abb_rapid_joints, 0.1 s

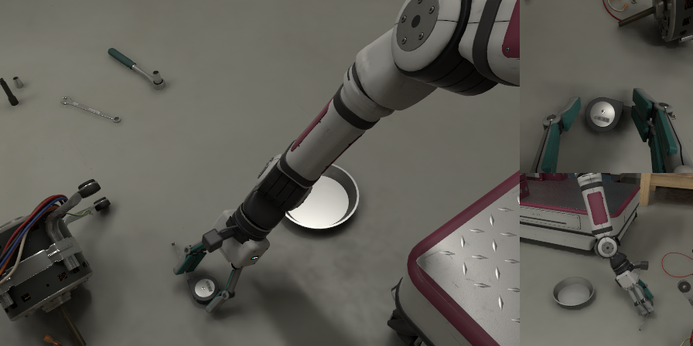R joints 103 118 33 53 32 23 30, 590 -487 30, 67 -9 -73, 1 -99 13, 73. Torso joints 30. Camera 703 -84 847, -32 -52 -79, -82 57 -5
MoveAbsJ [102.6,118.3,32.6,52.5,31.5,23.3,29.9], vmax, fine, tool0;
g_MoveTo 72.7;
Set_torso [30.2];

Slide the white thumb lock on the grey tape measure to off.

MoveAbsJ [102.7,118.2,32.7,52.9,31.4,23.0,29.9], vmax, fine, tool0;
g_MoveTo 63.7;
